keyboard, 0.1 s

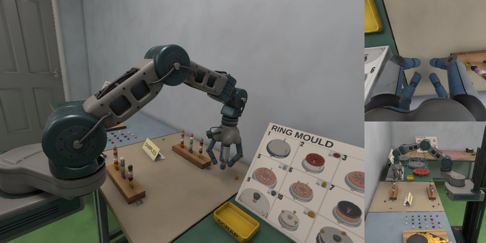R 186 360 620, -2 100 0, 17 0 99, 37, tips 0 -28 157, 28 0 158, 0 28 157, -28 0 158. Base. Camera 442, 2 31 95, 100 -7 0

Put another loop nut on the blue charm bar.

> d19 f7 w1 q4
